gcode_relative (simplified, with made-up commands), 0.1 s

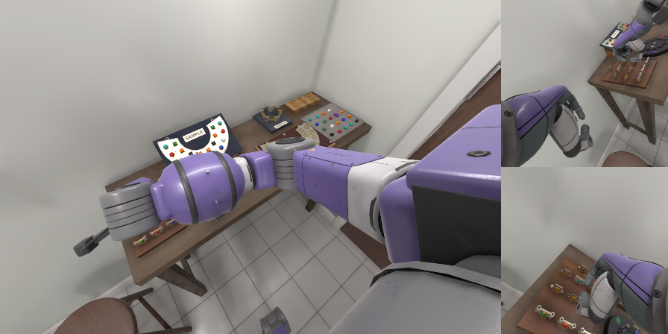R 470 53 56, 7 1 -100, 100 2 7, 4, tips 17 33 106, 18 61 108, 7 43 74, -10 40 66. L 419 317 128, 0 0 -100, -90 43 1, 4, tips 18 -33 107, 18 -61 108, 6 -43 74, -10 -40 66. Base. Head -34 52. Camera 149 -42 507, 51 -34 -79, -56 -83 0

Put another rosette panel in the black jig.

T1 G91 G1 X0.3 Y0.3 Z-2.2 A0.0 B0.2 C-0.3 S4.4
T2 G91 G1 X0.0 Y0.0 Z0.0 A0.0 B0.0 C0.0 S4.7
